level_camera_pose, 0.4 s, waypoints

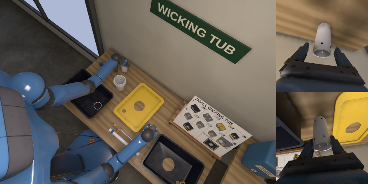R 181 1191 227, 27 90 34, -78 0 62, 55. L -43 1232 814, 25 88 40, -84 0 54, 86. Base. Camera 2045, 6 91 40, 100 -6 0
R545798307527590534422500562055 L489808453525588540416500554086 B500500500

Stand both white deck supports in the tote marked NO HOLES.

R545798307527590534422500562040 L490809454526588540416500554086
